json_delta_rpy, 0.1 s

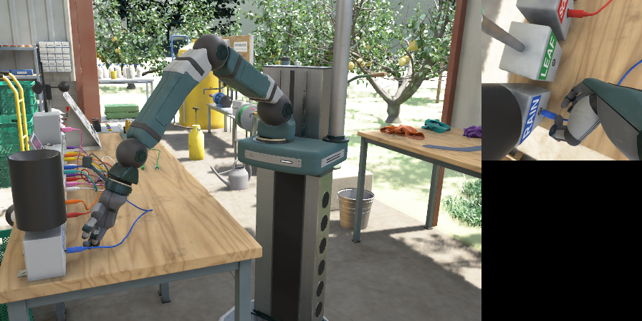R 754 -86 45, 84 27 -47, -31 -47 -83, 10, tips 18 29 106, 18 65 108, 6 44 74. Base. Camera 1286 722 482, -79 -55 -25, -57 82 1

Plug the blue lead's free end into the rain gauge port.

{"arm": {"position": {"x": 0.9, "y": -0.5, "z": 0.0}, "rotation": {"roll": 0.1, "pitch": 0.0, "yaw": -0.1}}}
